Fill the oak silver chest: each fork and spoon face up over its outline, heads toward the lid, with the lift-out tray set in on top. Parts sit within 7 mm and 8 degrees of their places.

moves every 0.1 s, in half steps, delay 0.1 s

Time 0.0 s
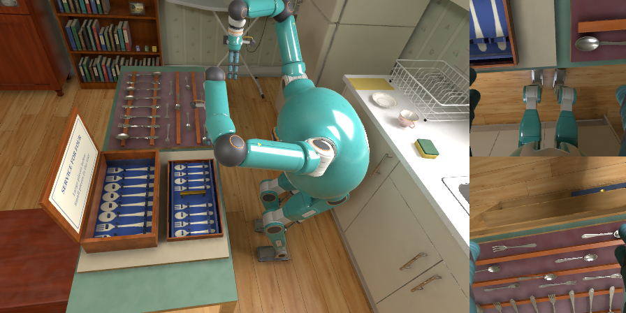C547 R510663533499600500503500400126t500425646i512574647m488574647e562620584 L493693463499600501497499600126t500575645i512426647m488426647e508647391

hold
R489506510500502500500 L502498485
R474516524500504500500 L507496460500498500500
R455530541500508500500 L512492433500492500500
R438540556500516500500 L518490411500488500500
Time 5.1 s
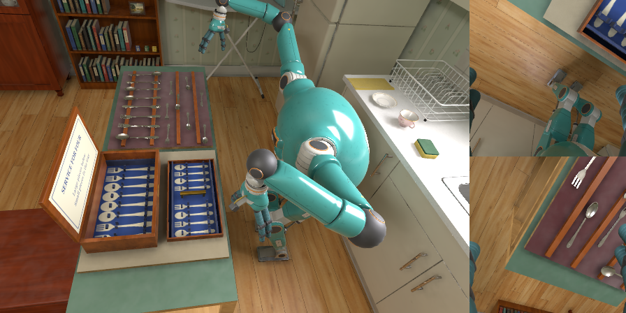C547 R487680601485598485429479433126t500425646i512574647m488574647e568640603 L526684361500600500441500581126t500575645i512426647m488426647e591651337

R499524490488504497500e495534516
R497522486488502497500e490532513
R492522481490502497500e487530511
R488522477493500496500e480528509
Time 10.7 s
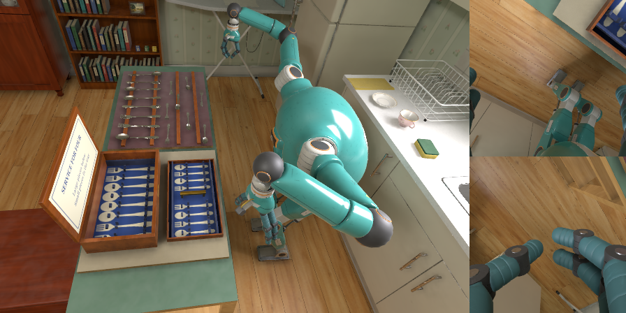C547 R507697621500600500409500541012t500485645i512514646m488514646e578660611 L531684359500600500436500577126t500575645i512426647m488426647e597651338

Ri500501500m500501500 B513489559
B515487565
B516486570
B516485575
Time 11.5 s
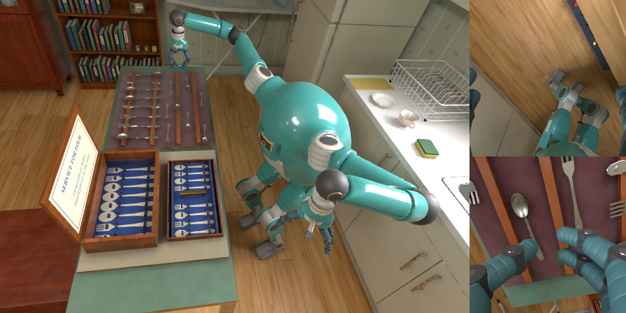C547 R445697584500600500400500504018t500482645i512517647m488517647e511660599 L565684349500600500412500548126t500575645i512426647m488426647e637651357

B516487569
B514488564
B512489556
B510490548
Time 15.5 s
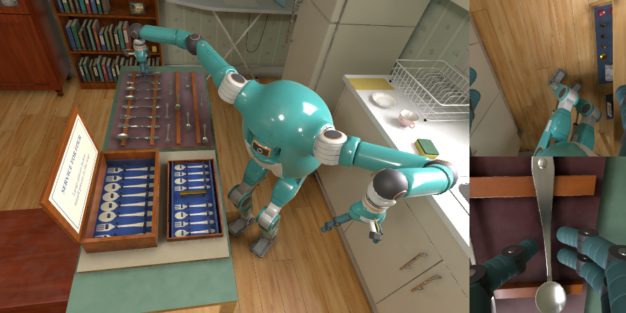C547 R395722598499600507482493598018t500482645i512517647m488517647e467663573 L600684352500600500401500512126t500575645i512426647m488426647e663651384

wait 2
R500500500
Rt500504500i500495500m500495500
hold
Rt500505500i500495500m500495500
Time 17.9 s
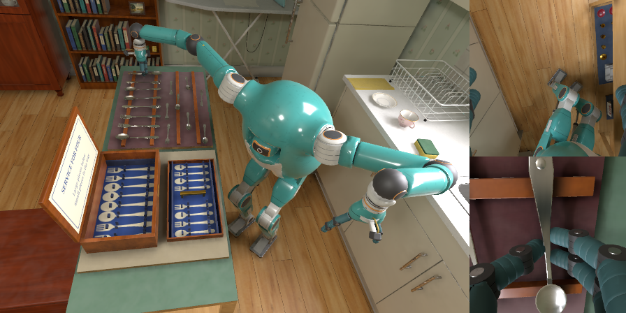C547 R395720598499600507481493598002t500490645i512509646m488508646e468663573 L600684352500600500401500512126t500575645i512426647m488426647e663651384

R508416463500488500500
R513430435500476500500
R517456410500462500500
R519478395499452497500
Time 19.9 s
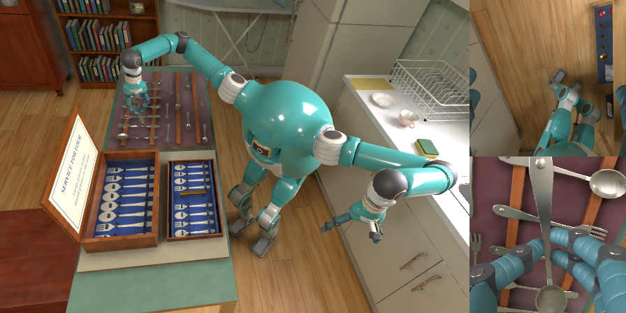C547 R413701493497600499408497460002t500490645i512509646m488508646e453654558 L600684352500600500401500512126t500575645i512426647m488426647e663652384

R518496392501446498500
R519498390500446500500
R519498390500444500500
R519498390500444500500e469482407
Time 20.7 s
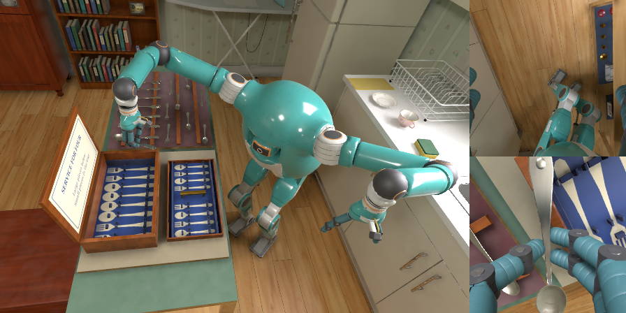C547 R423700442500600499476499403002t500490645i512509646m488508646e436648519 L600684352500600500401500512126t500575645i512426647m488426647e663652384

R519504390500450500500
R519504390500460500500e509500391
R519504395500472500500e518498396
R517504413499484502500
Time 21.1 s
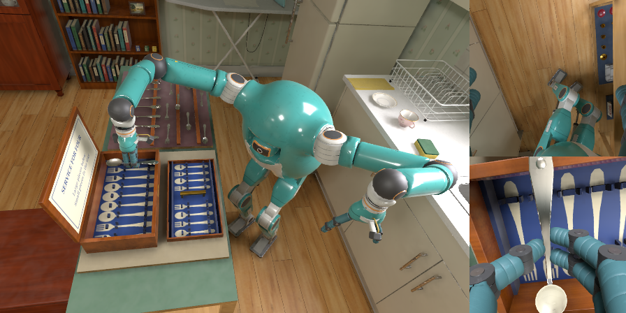C547 R427701418501600500510500400002t500490645i512509646m488508646e436649495 L600684352500600500401500512126t500575645i512426647m488426647e663652384

R511504434
R504502465
hold
hold
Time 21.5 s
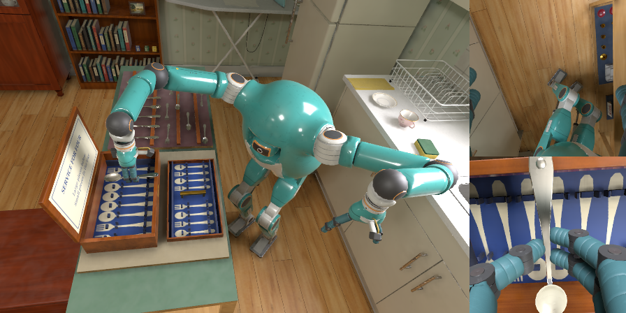C547 R429702406500600500514500401002t500490645i512509646m488508646e440649480 L600684352500600500401500512126t500575645i512426647m488426647e663651384

hold
R484508484499500502500
R469520470500500504500
R475540476500500507500
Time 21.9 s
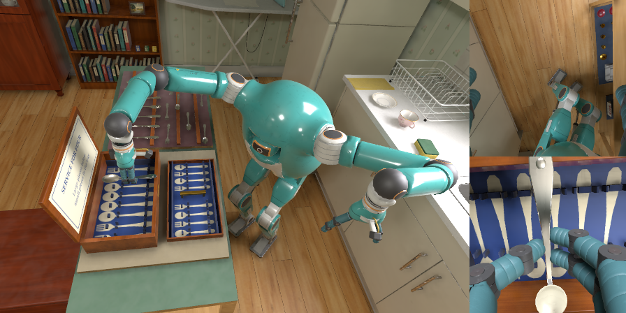C547 R427703404499600500514500401002t500490645i512509646m488508646e440650479 L600684352500600500401500512126t500575645i512426647m488426647e663651384

R486556489499502506500
R495564497
R498562499e496518500
R500544500e497510498
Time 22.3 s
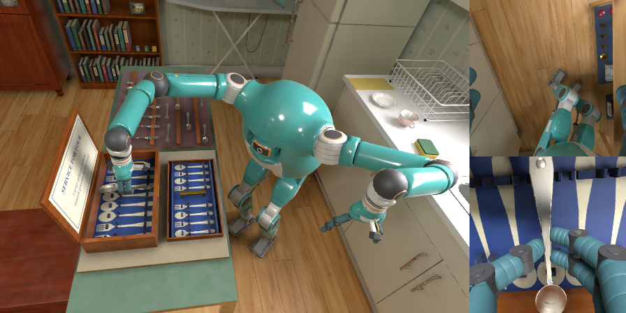C547 R424715401496600499514500401002t500490645i512509646m488508646e440656475 L600684352500600500401500512126t500575645i512426647m488426647e663651384

R501524498
R500510500
hold
R500500500
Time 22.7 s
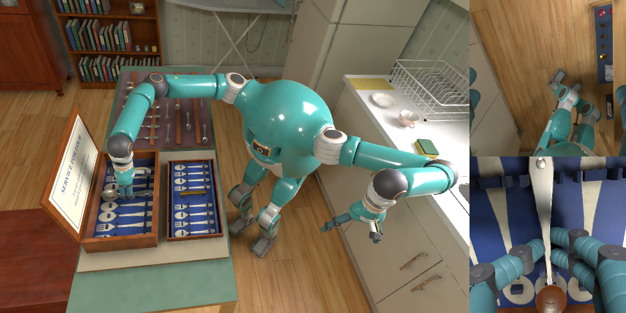C547 R424720401496600499514500401002t500490645i512509646m488508646e439658475 L600684352500600500401500512126t500575645i512426647m488426647e663651384

hold
Rt500511495i500491496m500491496
Rt500504499i500497499m500497499
Rt500499500i500501500m500501500
Rt500498500i500502500m500502500
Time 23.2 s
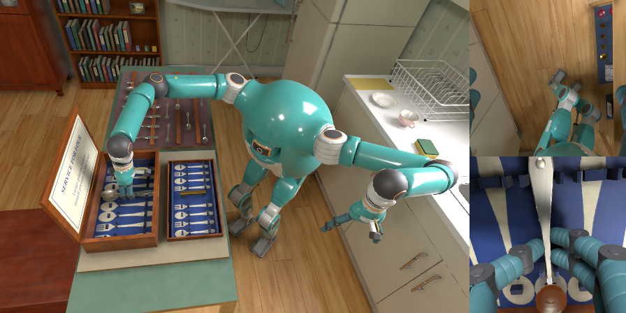C547 R424720401496600499514500401004t500489645i512509647m488509647e439658475 L600684352500600500401500512126t500575645i512426647m488426647e663651384

Rt500497500i500503500m500503500
Rt500496500i500504500m500504500
Rt500496500i500505500m500505500
Rt500498500
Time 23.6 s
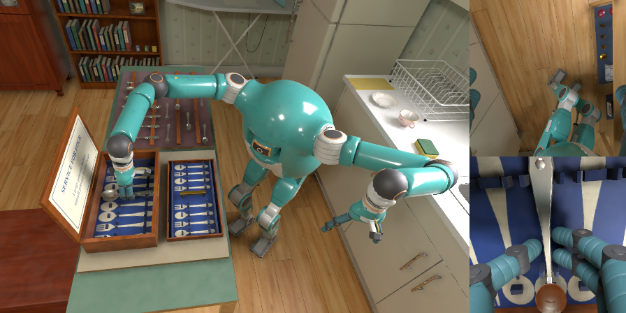C547 R424720401496600499514500401011t500485645i512513647m488513647e439658475 L600684352500600500401500512126t500575645i512426647m488426647e663651384

Rt500499500
hold
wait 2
R500496500
R500474500
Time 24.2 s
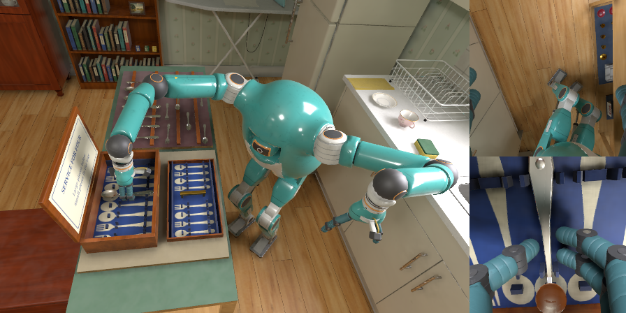C547 R424720401496600499514500401016t500483645i512516647m488516647e439658475 L600684352500600500401500512126t500575645i512426647m488426647e663651384

R500446500
R500420500
R500408504
R498420520
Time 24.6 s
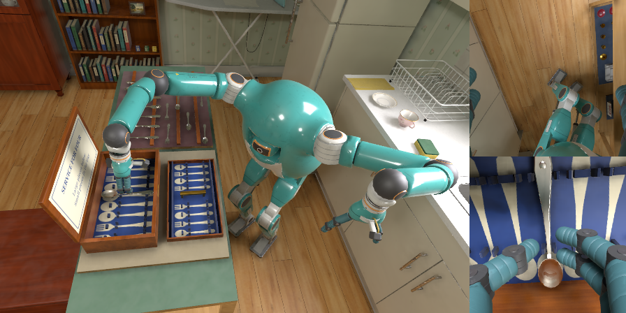C547 R424707401496600499514500401016t500483645i512516647m488516647e440653475 L600684352500600500401500512126t500575645i512426647m488426647e663651384

R493446543503506499500
R489472573503518499500e486476571
R486490597500532500500
R484502609500546500500
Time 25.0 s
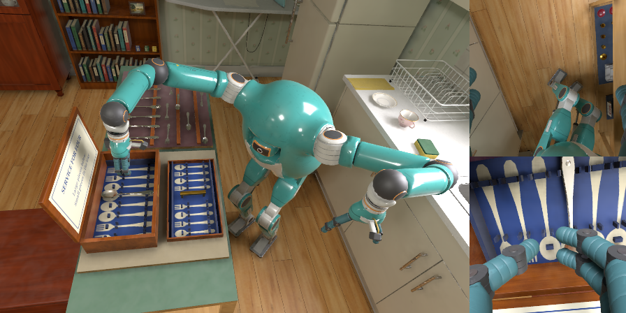C547 R422697413496600500504500400016t500483645i512516647m488516647e439647484 L600684352500600500401500512126t500575645i512426647m488426647e663651384

R482506608501556498500
R483508606501562498500
R486508606501562498500
R485508607501562498500
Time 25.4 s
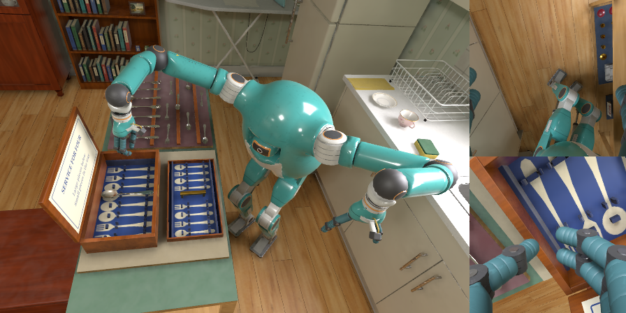C547 R418698437496600501462500407016t500483645i512516647m488516647e436647507 L600684352500600500401500512126t500575645i512426647m488426647e663651384

R482508608501564498500
R483508606501564498500
R485508607501562498500
R485508607500562500500
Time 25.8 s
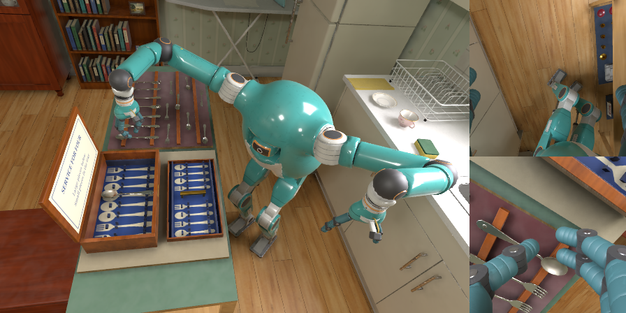C547 R415700461498600502423500436016t500483645i512516647m488516647e438649528 L600684352500600500401500512126t500575645i512426647m488426647e663651384

R483508606500562500500
R483506606498562499500
R483506606498562499500
R483508606500562500500e542518567
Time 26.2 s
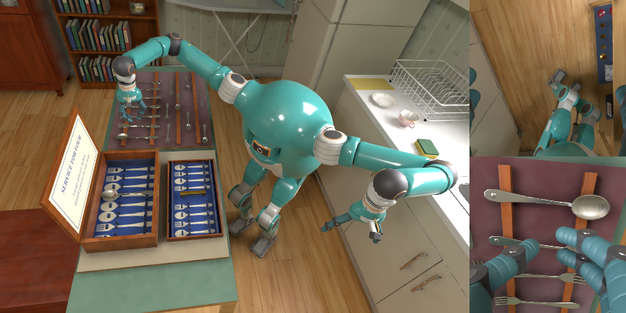C547 R411701485500600501402500478016t500483645i512516647m488516647e446652547 L600684352500600500401500512126t500575645i512426647m488426647e663651384

R483508606501562498500e544522563
R483508606500562500500
R483508606500562500500
R485506607502562501500
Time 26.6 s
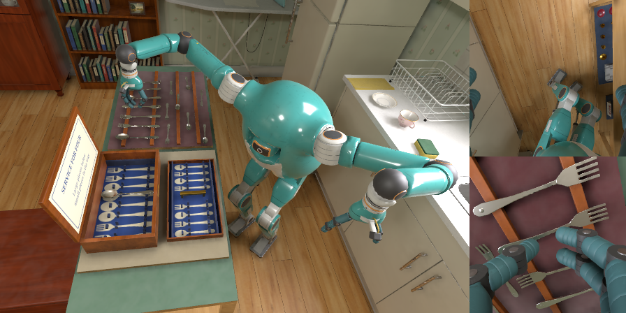C547 R408703509500600501403500526016t500483645i512516647m488516647e456656562 L600684352500600500401500512126t500575645i512426647m488426647e663652384

R485506607502562501500e542514539
R483508606500562500500e538516534
R483508606500562500500
R483508606500562500500
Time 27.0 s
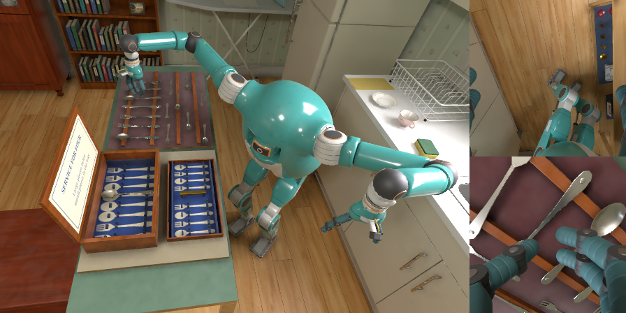C547 R404705532501600500426501568016t500483645i512516647m488516647e465659571 L600684352500600500401500512126t500575645i512426647m488426647e663651384

R483508606502562501500
R482508608502560501500
R483508606502556501500e515506509
R483506606502546501500
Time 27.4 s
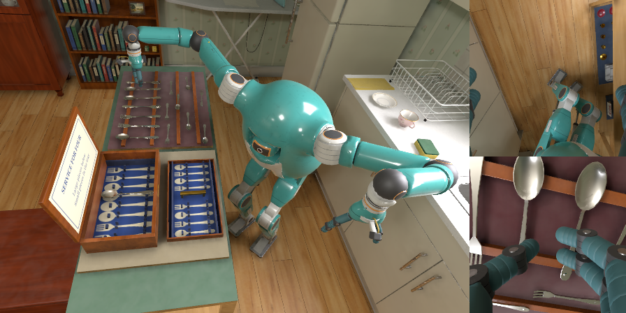C547 R401707556501600500465500594016t500483645i512516647m488516647e471659575 L600684352500600500401500512126t500575645i512426647m488426647e663651384

R483506602501534503500
R487506588502520501500
R490504564
R494502534
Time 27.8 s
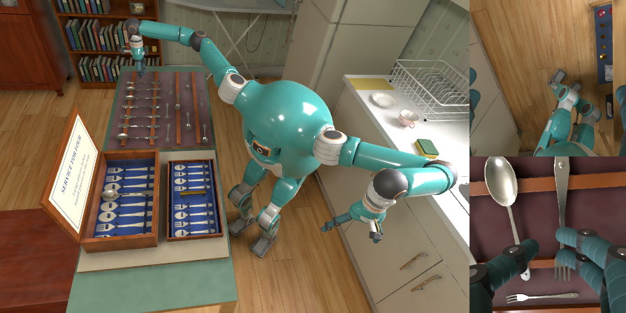C547 R398708577501600500486500599016t500483645i512516647m488516647e472659575 L600684352500600500401500512126t500575645i512426647m488426647e663652384

hold
hold
hold
R500520500503500502500t500499500i500501500m500501500
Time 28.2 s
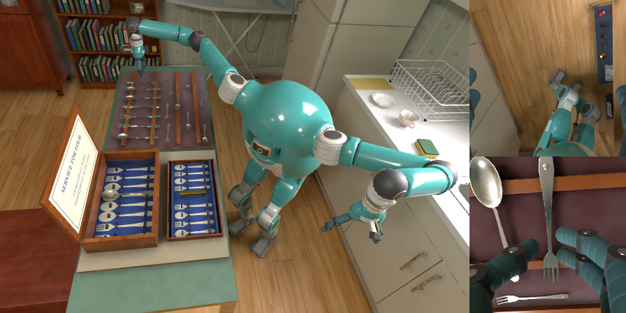C547 R397708580500600500486500599016t500483645i512516647m488516647e471659575 L600684352500600500401500512126t500575645i512426647m488426647e663652384

R500540500506502501500
R500554500509502501500t500499500
R498556499509500501500e504516505
R498544499
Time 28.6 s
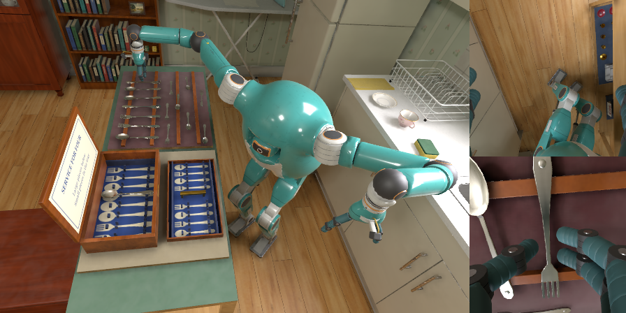C547 R397717580500600506487494599017t500482646i512517647m488516647e472660576 L600684352500600500401500512126t500575645i512426647m488426647e663652384

R500528500
R502514501
hold
hold
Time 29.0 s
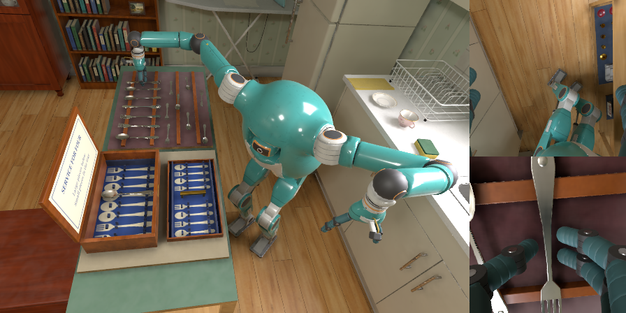C547 R397723580500600507487493599018t500482646i512517647m488517647e472663576 L600684352500600500401500512126t500575645i512426647m488426647e663651384

R500500500t500504500i500496500m500495500
R500502500t500505500i500495500
Rt500505500i500495500m500494500
Rt500505500i500495500m500494500
Rt500505500i500495500m500494500
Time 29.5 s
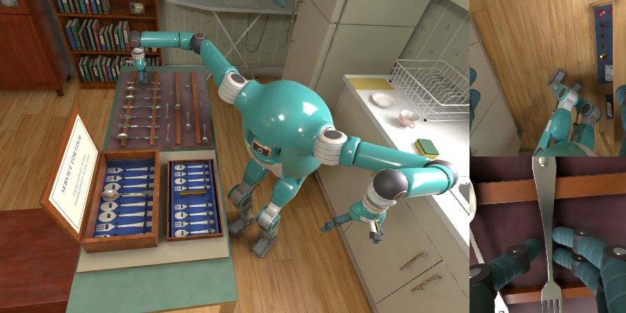C547 R397723580499600507486493599009t500486646i512512647m488512647e472663576 L600684352500600500401500512126t500575645i512426647m488426647e663651384

Rt500506500i500495500m500494500
Rt500501499m500499499
Rt500507496i500495497m500495497
Rt500513493i500491495m500490495
Rt500518491i500488494m500487494
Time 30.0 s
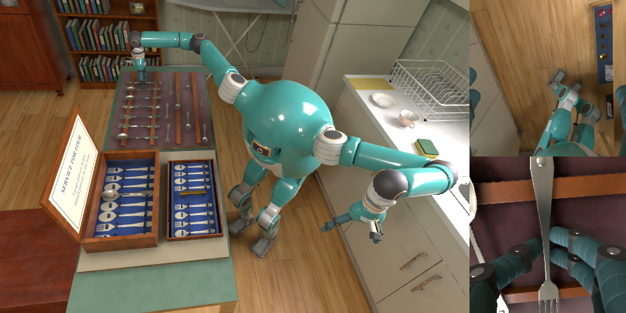C547 R397723580499600507486493599004t500487646i512509647m488508647e472663576 L600684352500600500401500512126t500575645i512426647m488426647e663651384

Rt500517492i500489495
Rt500516493
R500498500
R500484500
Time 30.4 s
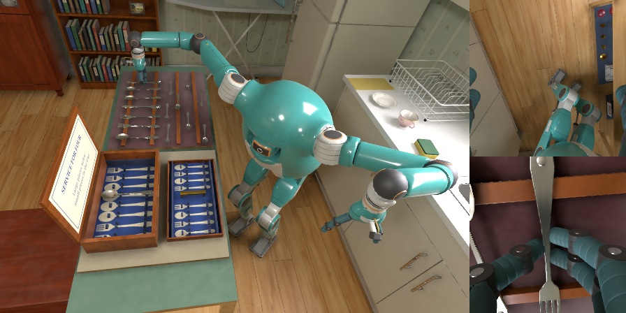C547 R397723580500600507487493599002t500489645i512508646m488508647e472663576 L600684352500600500401500512126t500575645i512426647m488426647e663651384

R498462499
R500432496499492502500
R503410488497484501500
R505406473497468498500
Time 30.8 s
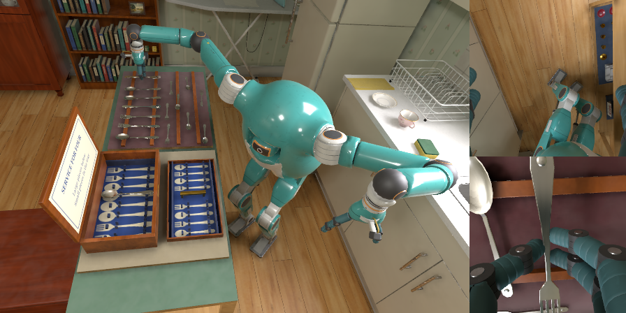C547 R397712579499600506483494598002t500489645i512508646m488508647e473660576 L600684352500600500401500512126t500575645i512426647m488426647e663651384

R506414455493454496500
R509438433491444495500
R513462417491440495500e496478491
R515482404491436495500e494476490
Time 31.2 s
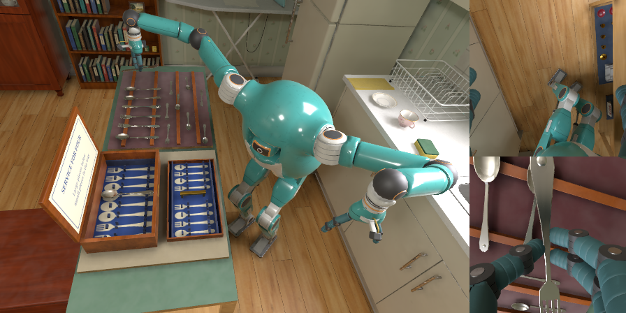C547 R399696567500600500449500586002t500489645i512508646m488508647e471656574 L600684352500600500401500512126t500575645i512426647m488426647e663651384

R517494398491434492500
R515500397492434490500
R515502397494436490500
R515502397494436490500
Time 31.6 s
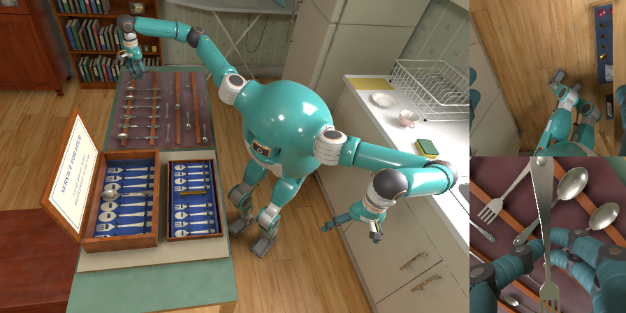C547 R402694545507600497414508550002t500489645i512508646m488508647e468653571 L600684352500600500401500512126t500575645i512426647m488426647e663652384

R515500397494434490500
R516500395497434489500
R514500394498434487500
R514500394500434488500
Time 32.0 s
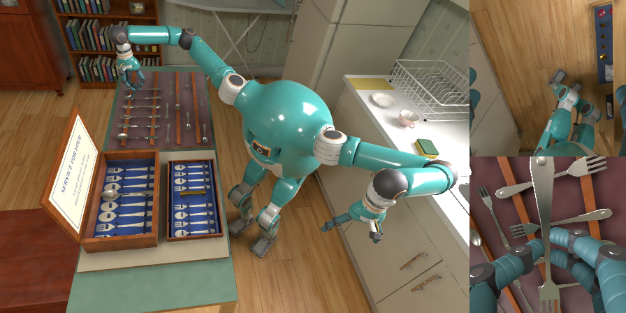C547 R406694522516599500401516502002t500489645i512508646m488508647e459652564 L600684352500600500401500512126t500575645i512426647m488426647e663652384

R516500395502436489500
R518500396504436489500
R516500395503434490500
R514500394503434490500
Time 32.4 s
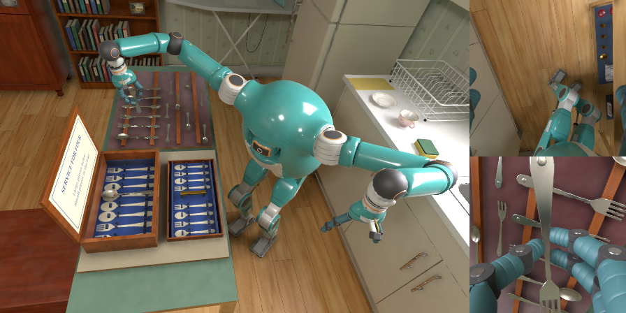C547 R410694499522597512414525455002t500489645i512508646m488508647e447652549 L600684352500600500401500512126t500575645i512426647m488426647e663652384

R516502395506436490500e458492403
R517504394507436492500e468478397
R517502394508434495500e476478395
R519508395509434496500e484480390
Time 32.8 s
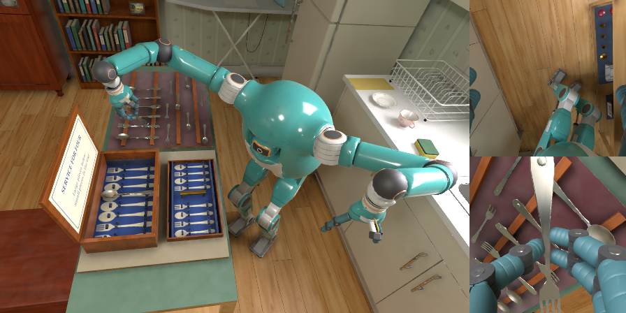C547 R413695476518594527448533421002t500489645i512508646m488508647e438650528 L600684352500600500401500512126t500575645i512426647m488426647e663652384

R520514396509436496500e496474390
R520514396509436496500e508466389
R519516397508438498500e517466389
R517518398506450501500e522476392
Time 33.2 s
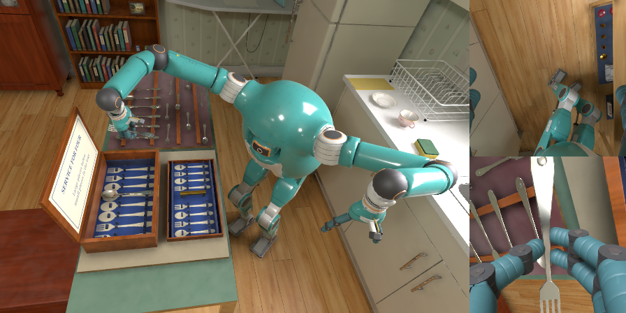C547 R417697453504591541492541409002t500489645i512508646m488508647e437644504 L600684352500600500401500512126t500575645i512426647m488426647e663651384

R516520403506464501500e523496399
R513518419502480501500e518510420
R510516441500492500500e515512444
R504508470
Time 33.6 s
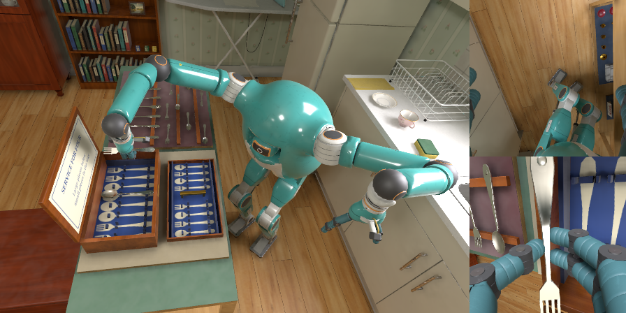C547 R420701433493590544513544411002t500489645i512508646m488508647e441643482 L600684352500600500401500512126t500575645i512426647m488426647e663651384

hold
R500500500
hold
R500502500
R493516500
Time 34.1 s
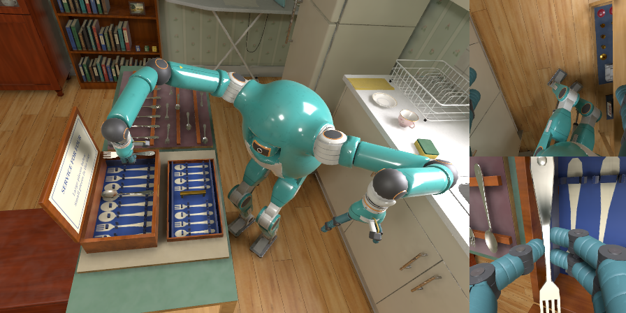C547 R421702431493590544513544411002t500489645i512508646m488508647e443644478 L600684352500600500401500512126t500575645i512426647m488426647e663651384

R487534499
R489550498500498500500
R496558500
R500554500
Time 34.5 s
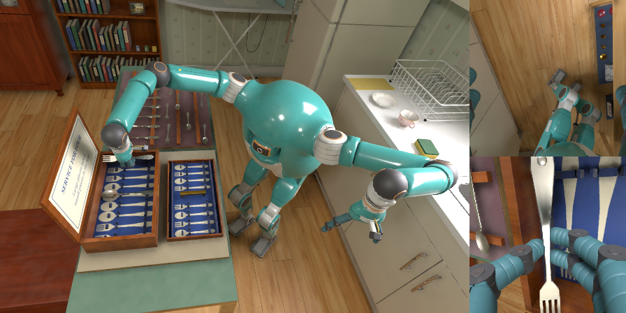C547 R419709431493590544514544411002t500489645i512508646m488508647e441647477 L600684352500600500401500512126t500575645i512426647m488426647e663651384

R500544500
R500532500
R500520500
hold
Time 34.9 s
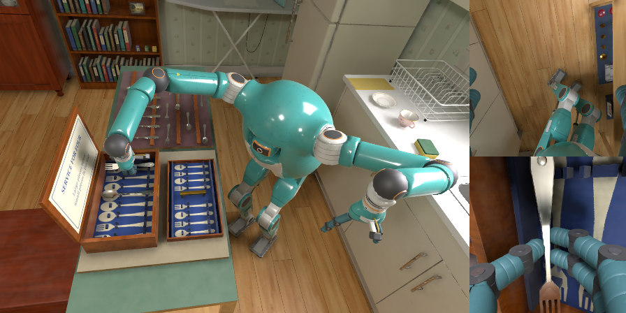C547 R418719431493590544514544411002t500489645i512508646m488508647e440652477 L600684352500600500401500512126t500575645i512426647m488426647e663651384

R500502500
hold
hold
Rt500511495i500491496m500490496
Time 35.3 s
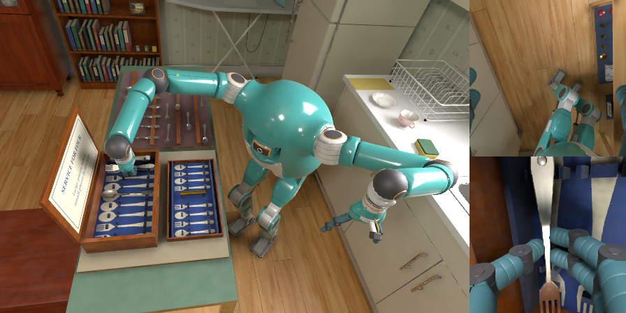C547 R418720431493590543514544411002t500489645i512508646m488508647e440652477 L600684352500600500401500512126t500575645i512426647m488426647e663651384

Rt500504499i500497499m500497499
Rt500499500i500501500m500501500
Rt500498500i500502500m500502500
Ri500502500m500502500
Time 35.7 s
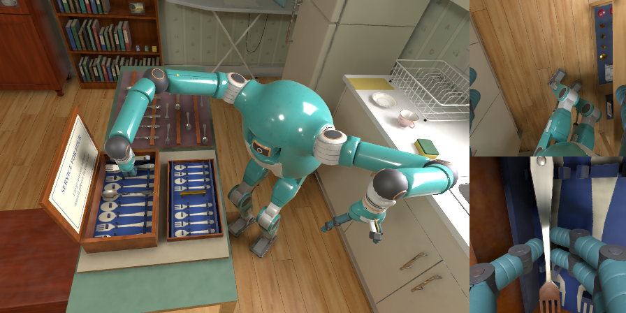C547 R418720431493590543514544411005t500488646i512510647m488509647e440652477 L600684352500600500401500512126t500575645i512426647m488426647e663651384

hold
R501500498t500499500
hold
Rt500501500i500501500m500501500
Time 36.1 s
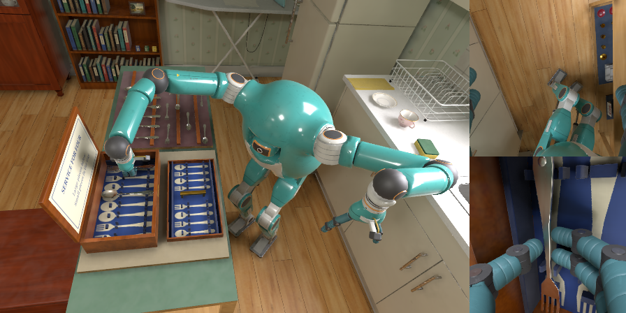C547 R419720431493590543514544411008t500486646i512511647m488511647e440652477 L600684352500600500401500512126t500575645i512426647m488426647e663651384

Rt500501500m500502500
R500496500t500500499e503492495
R500476496t500499500
R500450493
R502426492
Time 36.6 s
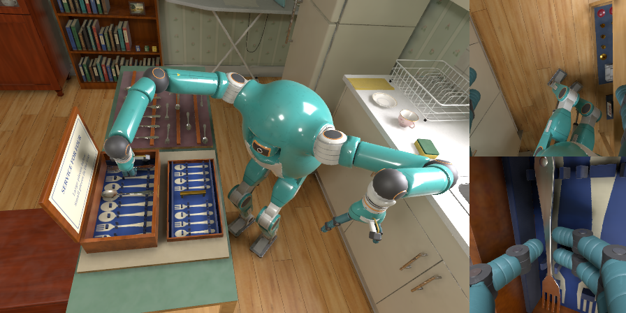C547 R419719430493590544514544411009t500487645i512512647m488512647e441651476 L600684352500600500401500512126t500575645i512426647m488426647e663651384

R501410494
R502424508e511464509
R501450529497500501500e504458533
R500478563489502498500e488460582
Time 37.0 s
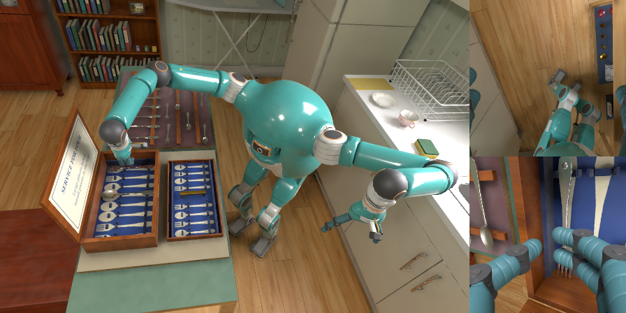C547 R419701430493590543514544411010t500486645i512512647m488513647e443644477 L600684352500600500401500512126t500575645i512426647m488426647e663651384

R499496591481504496500
R499512607479504497500
R501518608477504496500
R503520604477504496500
